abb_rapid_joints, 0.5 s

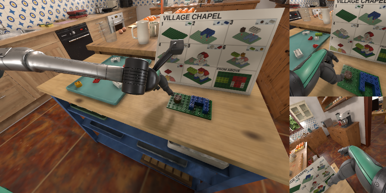R joints 43 109 32 119 -89 82 -65, 467 -318 425, 72 43 -54, 50 -86 -1, 96, tips 15 -12 123, 21 106 124, 4 106 125, -13 107 122, -28 104 102. L joints 132 46 -112 129 -132 66 -43, 555 43 68, 29 -51 -81, -88 -48 -1, 30, tips 15 -16 124, 15 -78 126, 6 -43 73, -10 -40 66, -22 -40 58. Torso joints 108. Base. Head 16 26. Camera 228 25 337, 68 25 -69, 26 -96 -9
T_ROB_R: MoveAbsJ [43.4,108.9,31.7,119.0,-89.1,82.1,-65.0], vmax, fine, tool0;
T_ROB_R: g_MoveTo 96.0;
T_ROB_R: Set_thumb [14.9,-12.0,123.1];
T_ROB_R: Set_index [21.1,105.6,124.2];
T_ROB_R: Set_middle [3.9,106.3,125.3];
T_ROB_R: Set_ring [-12.5,106.7,121.6];
T_ROB_R: Set_little [-28.1,104.4,102.2];
T_ROB_L: MoveAbsJ [132.5,46.1,-111.7,128.9,-131.7,65.9,-42.8], vmax, fine, tool0;
T_ROB_L: g_MoveTo 29.6;
T_ROB_L: Set_thumb [15.2,-16.1,124.2];
T_ROB_L: Set_index [15.1,-77.8,125.7];
T_ROB_L: Set_middle [5.9,-43.4,73.3];
T_ROB_L: Set_ring [-9.5,-40.1,65.5];
T_ROB_L: Set_little [-21.9,-40.0,58.2];
Set_torso [108.0];
Set_base [0.0,0.0,0.0];
Set_head [15.9,25.9];

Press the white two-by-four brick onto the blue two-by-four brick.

T_ROB_R: MoveAbsJ [43.4,109.1,31.8,119.0,-89.0,82.1,-65.0], vmax, fine, tool0;
T_ROB_L: MoveAbsJ [137.8,63.7,-114.4,131.2,-129.1,68.1,-49.5], vmax, fine, tool0;
T_ROB_L: g_MoveTo 39.8;
T_ROB_L: Set_thumb [15.1,-8.2,124.3];
T_ROB_L: Set_index [15.1,-85.3,125.7];
T_ROB_L: Set_middle [5.9,-43.2,73.9];
T_ROB_L: Set_ring [-9.6,-40.1,65.8];
T_ROB_L: Set_little [-20.9,-38.9,59.1];
Set_base [0.0,-0.1,0.0];
Set_head [15.8,26.0];
